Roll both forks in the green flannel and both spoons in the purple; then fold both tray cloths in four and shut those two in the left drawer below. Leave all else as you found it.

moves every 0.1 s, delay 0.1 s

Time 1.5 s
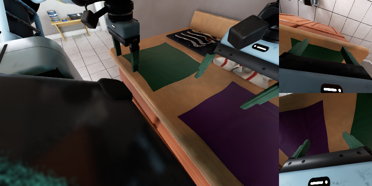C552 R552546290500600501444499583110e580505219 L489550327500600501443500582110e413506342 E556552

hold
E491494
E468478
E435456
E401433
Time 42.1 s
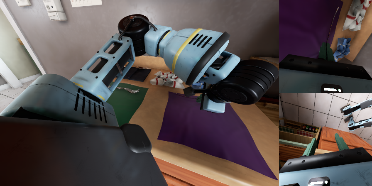C534 R578545213500600500401500487060e590526145 L567564328520574564528433569002e497504341 E566534

L500503500
hold
L500502500
L500502500
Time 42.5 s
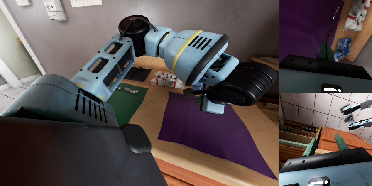C534 R578545213500600500401500487060e590526145 L567565328520574564528433569002e497505341 E566535

L500502500
L500502500
L500502500
L500500500
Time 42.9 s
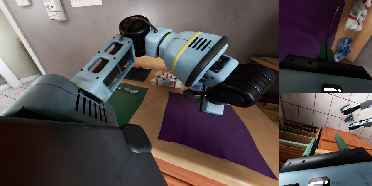C534 R578545213500600500401500487060e590526145 L567566328520574564528433569002e498505341 E566535

hold
hold
hold
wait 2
L500499500500500500514
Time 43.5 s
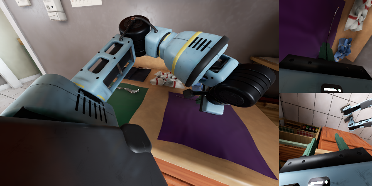C534 R578545213500600500401500487060e590526145 L567566328520574564528433569002e498505341 E566534

L500498500
L500497500
hold
L500499500
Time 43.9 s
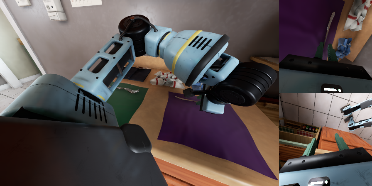C534 R578545213500600500401500487060e590526145 L567565328520574564528433569016e497504341 E566534

hold
hold
hold
L499497498
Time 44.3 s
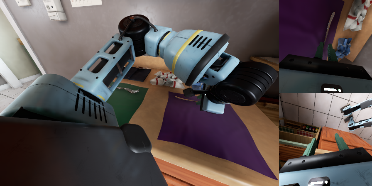C534 R578545213500600500401500487060e590526145 L567565328520574564528433569016e497504341 E566534

L498494497500500500503
L497490496e498498500
L494487497e495497501
L490485501495499501500e487498506
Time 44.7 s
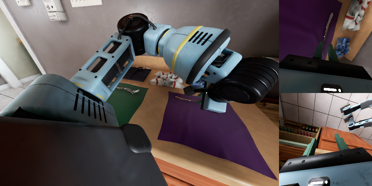C534 R578545213500600500401500487060e590526145 L566561326520574564528433569019e496503341 E566534

L486482506490499503505
L482481512487499504500
L480481516485499504500
L478484521486499503500
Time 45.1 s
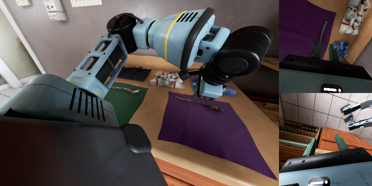C534 R578545213500600500401500487060e590526145 L559553331515585550530448580024e485503347 E566535

L476487526488499503503
L475492531492499502500
L474496535496499501500e467517515
L473499537498500501500e468521514
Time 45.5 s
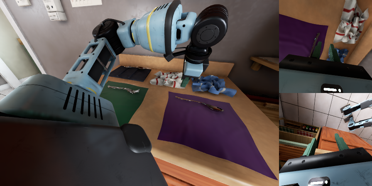C534 R578545213500600500401500487060e590526145 L548549344512591539530459586027e470509353 E566535

L473501539498500501500
L473502540498499501500
L473502540498499501500
L473502540497500501500
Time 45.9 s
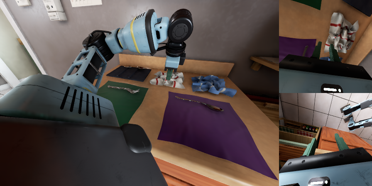C534 R578545213500600500401500487060e590526145 L536549362511593536530463588027e456517357 E566535

L474502540498500500503
L473502540498499500500
L473502540498499501500
L473502539498500501500
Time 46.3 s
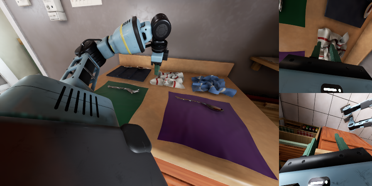C534 R578545213500600500401500487060e590526145 L524549380510594533530466589030e446525359 E566534

L474502540498500501500
L474502540498500500500
L474501540498499500500
L473501540498499501500
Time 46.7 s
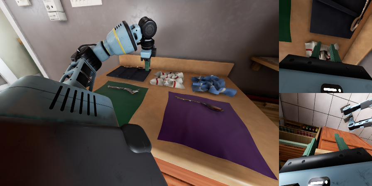C534 R578545213500600500401500487060e590526145 L513550398509595529529469590030e440530359 E566535

L473501540498500501500
L474502540498500500500
L474502541498499500503
L474502540498499501500e507498501
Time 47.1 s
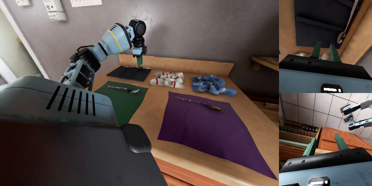C534 R578545213500600500401500487060e590526145 L501550416508596526529473592031e440530358 E566534

L475503539498500501500
L479506536
L482507534500499500500
L486510530500499500500
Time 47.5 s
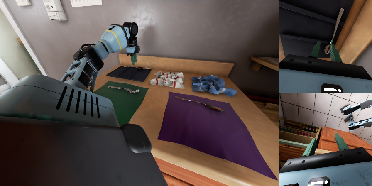C534 R578545213500600500401500487060e590526145 L491553431507597523529476593033e445527359 E566535

L490512525
L494511519
L496508514
L498504507
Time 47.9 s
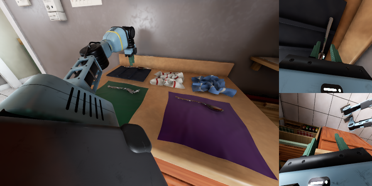C534 R578545213500600500401500487060e590526145 L488558440507597523529476593033e452526360 E566535

hold
hold
L500503501500500500497
L500507501500501500495
L500511501
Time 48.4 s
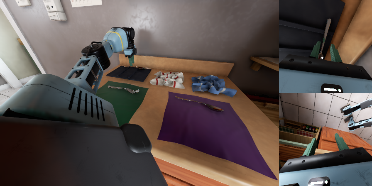C534 R578545213500600500401500487060e590526145 L487559441507597523529476593028e452526360 E566534

L500512502500501500496
L501511502
L501508501
L501505500
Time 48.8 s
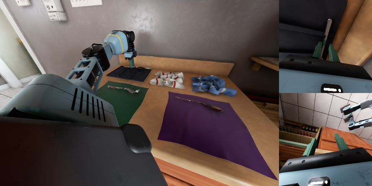C534 R578545213500600500401500487060e590526145 L488564442507597523530476592024e452528360 E566535

hold
L500500500
hold
L500500500500500500497
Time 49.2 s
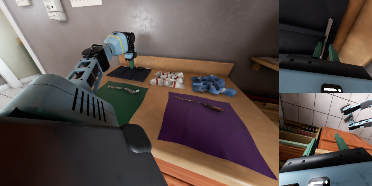C534 R578545213500600500401500487060e590526145 L488564442507597523530476592024e451528360 E566534

hold
L500500500500500500497
hold
L500500500500500500497
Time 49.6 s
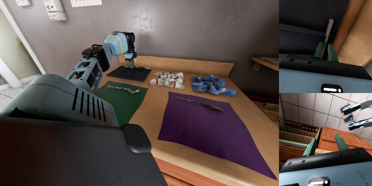C534 R578545213500600500401500487060e590526145 L488564442507597523530476592018e451528360 E566534

hold
L500500500500500500497
hold
L500500500500500500497
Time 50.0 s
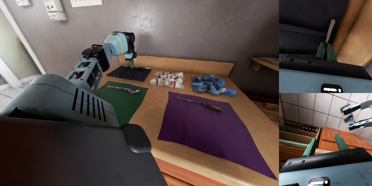C534 R578545213500600500401500487060e590526145 L488564442507597523530476592012e451528360 E566534

hold
L500500500500500500497
hold
L500500500500500500497
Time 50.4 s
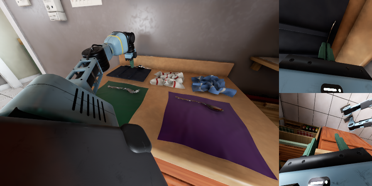C534 R578545213500600500401500487060e590526145 L488564442507597523530476592003e451528360 E566534

L500500500
hold
L500500500500500500507
hold
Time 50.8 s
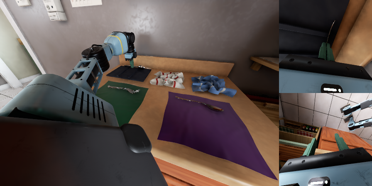C534 R578545213500600500401500487060e590526145 L488564442507597523530475592002e451528360 E566534

hold
hold
L499493498
L499485494
L500478489
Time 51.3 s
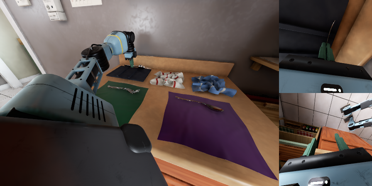C534 R578545213500600500401500487060e590526145 L487561440507597523530475592002e450527360 E566535

L501476485
L505478479
L509483473
L513489468
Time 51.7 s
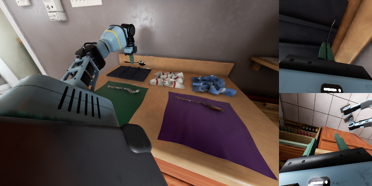C534 R578545213500600500401500487060e590526145 L489552432507597524530475592002e444527359 E566535

L516493465
L518496462
L518497461
L519498461499501501500
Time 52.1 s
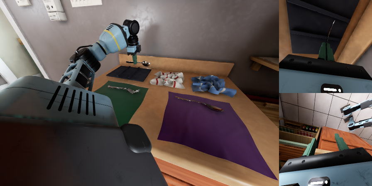C534 R578545213500600500401500487060e590526145 L497549416508597524530475592002e438531358 E566535

L519498461
L519498461
L518498461
L518498461500500500500
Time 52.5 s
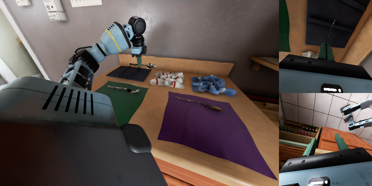C534 R578545213500600500401500487060e590526145 L505548399507597524531475592002e437532358 E566534

L519497461e505498501
L520497462
L521499464
L523499465499501500500
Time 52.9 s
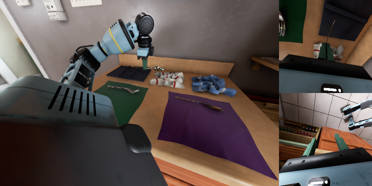C534 R578545213500600500401500487060e590526145 L513547382507597524531475592002e440529358 E566535

L526500466
L528501468499502501500
L529502469498502501500
L530502470498502501500e526484499
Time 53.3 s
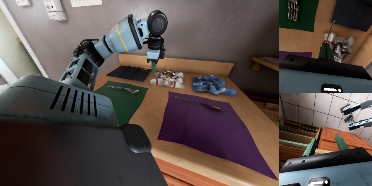C534 R578545213500600500401500487060e590526145 L525548368506597522533477591002e448522358 E566534

L529501470499503501500e526485498
L530501470499503500500e527486497
L530501470499502500500
L530502470498502501500
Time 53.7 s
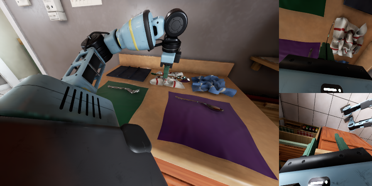C534 R578545213500600500401500487060e590526145 L538549354506598520537479590002e460515357 E566534

L530502470498502501500
L529502470499502500500
L529503470499502500500
L527506471499503501500
